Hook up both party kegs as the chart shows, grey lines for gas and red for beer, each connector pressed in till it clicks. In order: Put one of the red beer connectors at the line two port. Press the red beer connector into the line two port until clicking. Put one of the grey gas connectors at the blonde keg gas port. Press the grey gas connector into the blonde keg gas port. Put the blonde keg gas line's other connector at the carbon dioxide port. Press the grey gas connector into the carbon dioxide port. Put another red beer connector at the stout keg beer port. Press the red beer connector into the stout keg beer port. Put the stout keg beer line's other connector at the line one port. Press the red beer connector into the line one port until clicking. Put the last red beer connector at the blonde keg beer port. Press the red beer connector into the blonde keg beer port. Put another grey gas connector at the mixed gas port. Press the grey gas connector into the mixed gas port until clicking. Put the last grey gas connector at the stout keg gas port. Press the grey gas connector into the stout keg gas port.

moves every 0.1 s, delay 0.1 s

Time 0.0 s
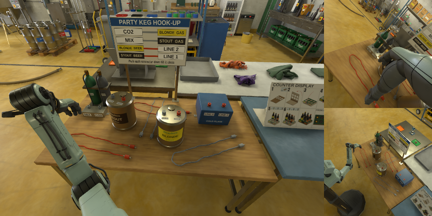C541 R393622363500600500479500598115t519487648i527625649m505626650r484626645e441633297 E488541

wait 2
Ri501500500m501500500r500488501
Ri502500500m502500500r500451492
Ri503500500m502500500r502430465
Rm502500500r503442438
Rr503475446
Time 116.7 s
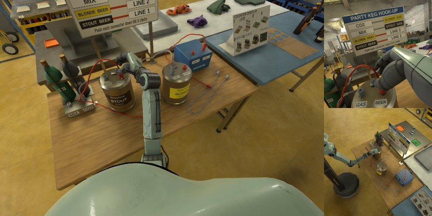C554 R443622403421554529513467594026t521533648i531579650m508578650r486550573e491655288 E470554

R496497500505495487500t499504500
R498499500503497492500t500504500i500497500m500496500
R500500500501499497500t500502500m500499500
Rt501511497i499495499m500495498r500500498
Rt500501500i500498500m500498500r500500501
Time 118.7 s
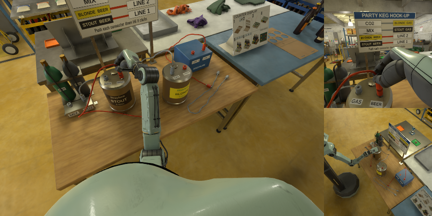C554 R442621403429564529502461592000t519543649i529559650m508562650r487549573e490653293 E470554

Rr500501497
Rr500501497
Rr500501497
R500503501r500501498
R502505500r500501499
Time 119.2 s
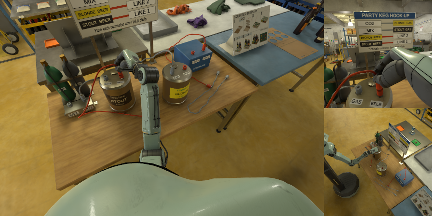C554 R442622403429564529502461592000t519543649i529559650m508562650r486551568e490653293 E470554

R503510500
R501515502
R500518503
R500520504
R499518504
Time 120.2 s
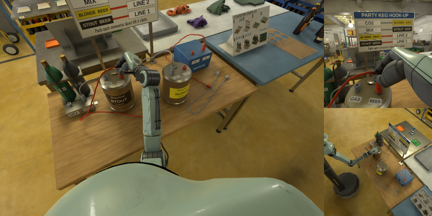C554 R443624404428563529502460591000t520545648i528560650m509564651r486551567e490654292 E470554

hold
Ri495486493
Ri492488495
Ri493487494
Ri496484493
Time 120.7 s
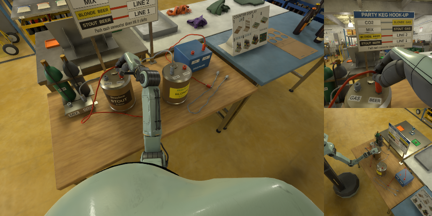C554 R443625404429563529502460591000t523547647i530560650m509564651r486551567e490654292 E470554

Rm498482491
hold
hold
hold
hold
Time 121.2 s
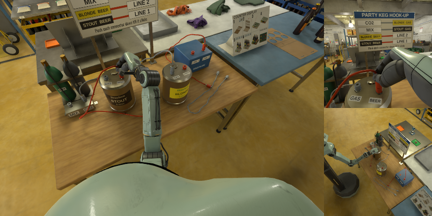C554 R443625404429563530502459591000t521547647i525561650m506564651r486551567e490654292 E470554

hold
hold
hold
hold
hold
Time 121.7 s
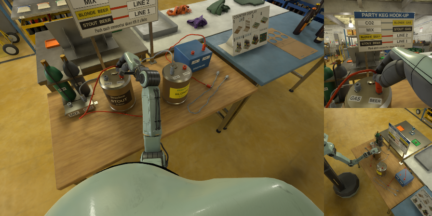C554 R443625404429563530502459591000t521547647i525561650m506564651r486551567e490654292 E470554

hold
hold
hold
hold
hold
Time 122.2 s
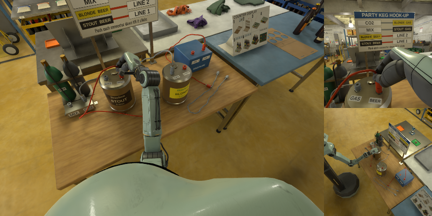C554 R443625404429563530502459591000t521547647i525561650m506564651r486551567e490654292 E470554

hold
R500508503
R500503502
R499500502
R500498501t502527489
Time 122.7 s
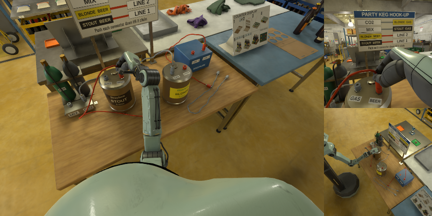C554 R443624403429564529501460592000t521547647i525561650m505563651r486551567e490654292 E470554

Rt501517493i502490496m502491494r500499503
Rt499498499i504507500m502506498r500499506
Rt498485501i504521501m502518499r500496509
Rt497482502i503521500m501519500r500497508
Rt498485501i502516499r500499506
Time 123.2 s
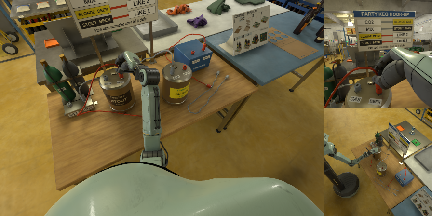C554 R443624403429564528502461592008t521542647i529569650m508570649r487549574e490653292 E470554

Rt499494500i501505499
Rt500499500m500501500
Rt500501500i500499500
hold
R501498499
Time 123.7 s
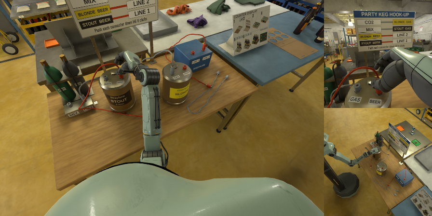C554 R443624403429564529502461592035t519529649i531583650m508583650r487548580e490653292 E470554

R508495496
R517491493
R526487487
R530486481499501499500
R518498467497503497500
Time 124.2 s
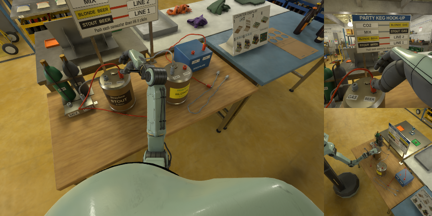C554 R450620400429564529502461592034t519529648i531583650m508583650r487548580e493654291 E470554

R501514453495504495500
R483524448494503494500
R473527450494501493500
R468529453493499493500
R466528455493498494500
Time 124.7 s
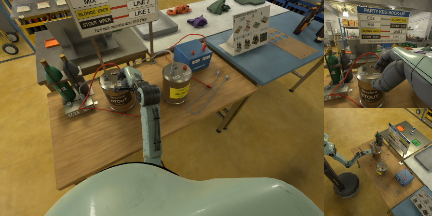C554 R449627377437573527504468595034t519529648i531583650m508583650r487548580e491661275 E470554

R465527455493497493500
R466526454493497493500
R466525453494496493500
R467524453495494492500
R468524453495493492500
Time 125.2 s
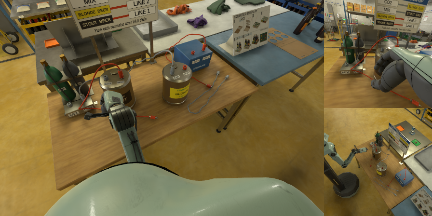C554 R429643348447584515495480598034t519529648i531583650m508583650r487548580e487666257 E470554

R470524452495493492500
R471523450495493491500
R473522450496492491500
R475522451497491491500
R478521451497491491500
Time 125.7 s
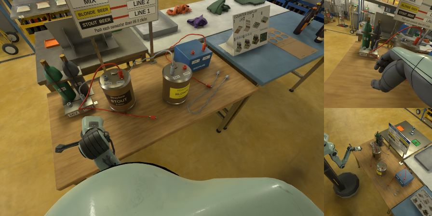C554 R414657320462592502480489597034t519529648i531583650m508583650r487548580e489667245 E470554

R480519452498491491500
R483519452499491490500
R484519452499491491500
R486518452500490491500
R488517452501490491500
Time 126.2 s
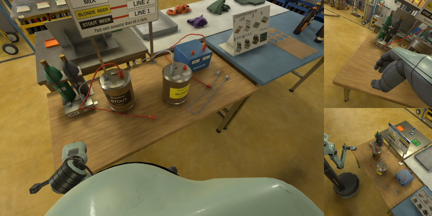C554 R404668293479598496463496593034t519529648i531583650m508583650r487548580e493667241 E470554

R490515452502490492500
R492515452503489492500
R493514452503489492500
R495514452504489492500
R497513453504489493500
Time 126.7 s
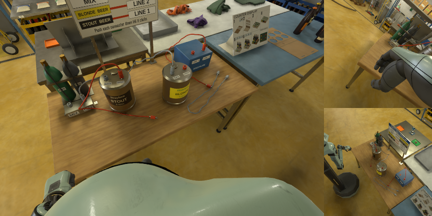C554 R400676266496600501445497584034t519529648i531583650m508583650r487548580e495667241 E470554

R498511456504490494500
R499509462504491495500
R500506471503493497500
R500504480502495498500
R500502490
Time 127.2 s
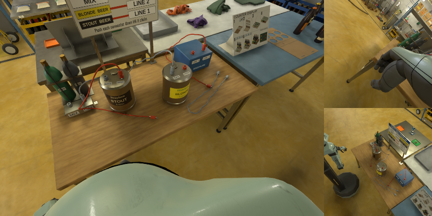C554 R401681246504599511432495573034t519529648i531583650m508583650r487548580e494667242 E470554

hold
hold
hold
R500500500 B500500497
B500500491
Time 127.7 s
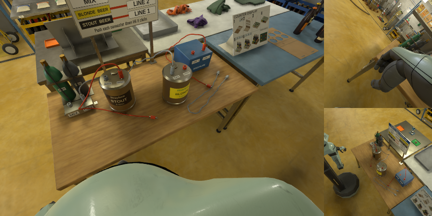C554 R401681244505599511431495572034t519529648i531583650m508583650r487548580e494667241 E470554

B500500483
B500500475
R500500501 B500500467
B500500460
B500500454
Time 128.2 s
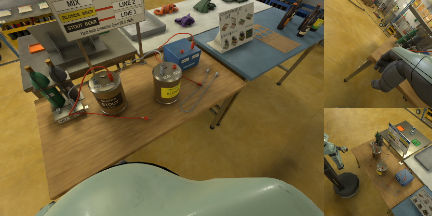C554 R400681244505599511431495572034t519529648i531583650m508583650r487548580e494667241 E470554

B500500449
B500500444
B500500440
B500500438
B500500436
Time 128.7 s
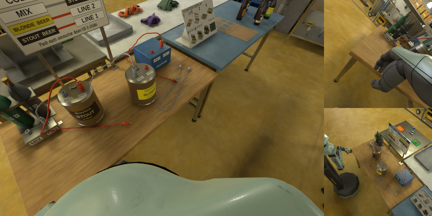C554 R401681244505599510431496572034t519529648i531583650m508583650r487548580e494667241 E470554

B500500435
B500500434
B500500436
B500500438
B500500441
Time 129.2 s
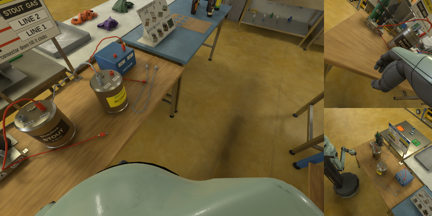C554 R400681244505599510431496572034t519529648i531583650m508583650r487548580e494667241 E470554

B500500445
B500500450
B500500456
B500500462
B500500469
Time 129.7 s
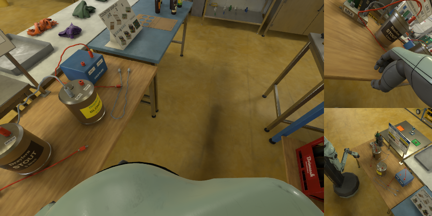C554 R400681244505599510431496572034t519529648i531583650m508583650r487548580e494667241 E470554

B500500476
B500500484
R500500499 B500500492
B503500496
B512500493
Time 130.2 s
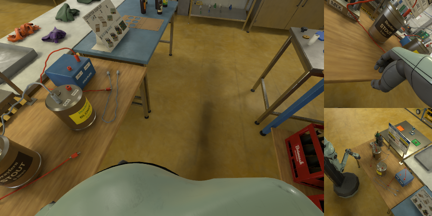C554 R400681244505599510431496572034t519529648i531583650m508583650r487548580e494667241 E470554

B524500487
B536499480
R499501503 B545499474
B551499472
B554499470
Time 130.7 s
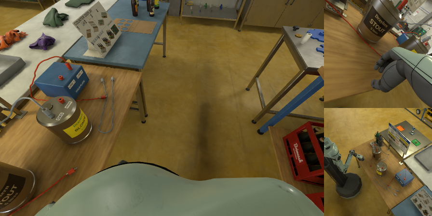C554 R401681244505599511431495572034t519529648i531583650m508583650r487548580e494667242 E470554

B554498468
R500500501 B552498469
B548499474
B540499479
B530499482
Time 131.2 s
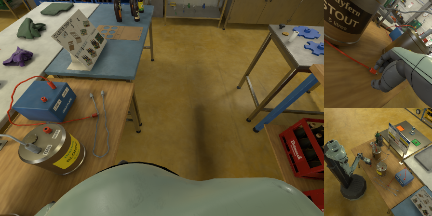C554 R401681244505599510431496572034t519529648i531583650m508583650r487548580e495667239 E470554

R501499498 B519500489
B508500497
hold
hold
hold
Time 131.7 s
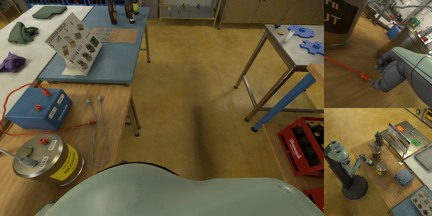C554 R401681245505599510431496572034t519529648i531583650m508583650r487548580e494667242 E470554

hold
E502500
E515500
E539500
E570500
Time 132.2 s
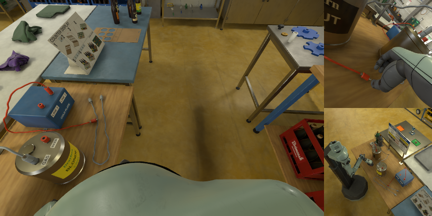C554 R401681248505599510434495575034t519529648i531583650m508583650r487548580e494667242 E472554

E601500
E627500
E644500
E652500
E650500
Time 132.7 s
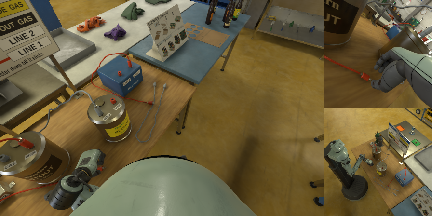C554 R429681301510599506489495599034t519529648i531583650m508583650r487548580e502667242 E507554

E639500
E618500
E589500
E555500
hold
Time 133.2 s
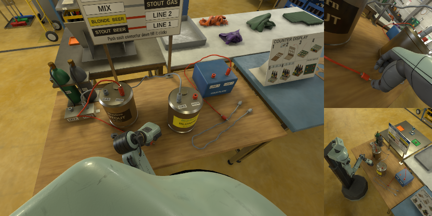C554 R488681329511599498553495585034t519529648i531583650m508583650r487548580e509667238 E546554

hold
hold
hold
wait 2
R497505503499499498500
R495511506497497496500
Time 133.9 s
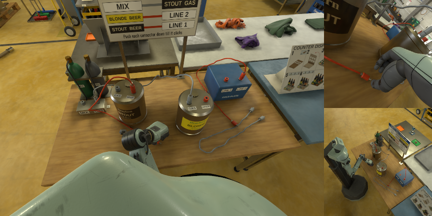C554 R494681330511599498558495581034t519529648i531583650m508583650r487548580e509667237 E549554

R494518507496496495500
R495522506496497495500
R497521504498498497500
R498518502t500501500i500499500m500498500
R499515500500499499500t500502500
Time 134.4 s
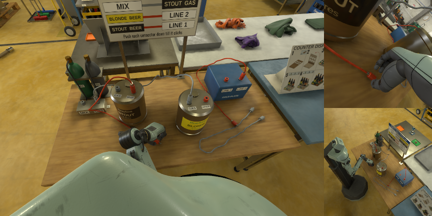C554 R492690332519598492554496584034t519529648i531583650m508583650r487548580e508667239 E549554

R500510500t501510498i499496499m500495498r500500498
R500505500t500500501i500501500m500499500r500500501
Rt500507498i499496499m500496499r500500499
Rt501513496i499493498m499493498r500500497
Rt500498501i500501501m500500501r500500501
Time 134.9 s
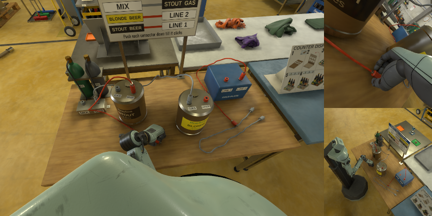C554 R492695333520598492553496585025t520535648i530580649m508579649r487548579e509667238 E549554

Rt499493502r500500502
R500500500t500502500i500499500m500498500r500500501
Rt501516495i500492498m499491497r500500497
Rt502517495
Rt501512497r500500496
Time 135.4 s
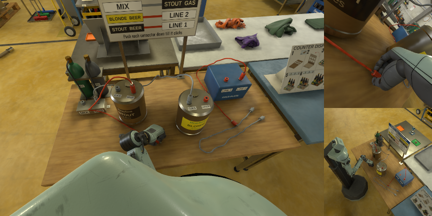C554 R492695333520598493553496585021t520538648i530578649m508577649r487548579e509667238 E549554

Rt501512497i499494499m500492497r500500497
Rr500500497
Rt501513496i499492498m500491497r500501497
R500499500t501515496r500501497
R500491502500500501500
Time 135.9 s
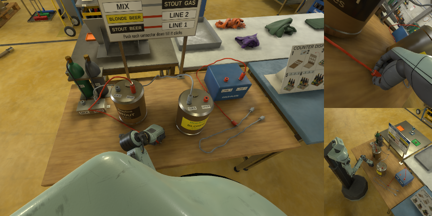C554 R492695333520598493553495585017t520540647i530577649m508576649r487549573e509667238 E549554

R500481504502500501500t501516495i499491497m500490496r500501497
R501471508504500502500t501517495m499489496r500501497
R501463513505500503500m499489496
R502456519508499504500t501518494i499491498r500501498
R504451523510498505500t502519494r500502499
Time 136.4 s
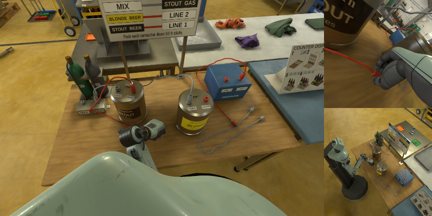C554 R492683337517599498553493585016t520540648i531576649m508575650r487550569e507667242 E549554

R506449525512498505500t502521492i498489497m500488495
R507449526513498505500
R509449527514498505500
R511450527515498504500
R512450527515497504500
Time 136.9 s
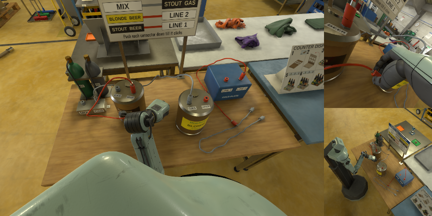C554 R495655352507598521551479584016t520540647i530576650m509575650r487552567e502665254 E549554

R513451527516497504500
R515452528516498503500
R517453529516498502500
R519454530516497502500
R521456531516497503500
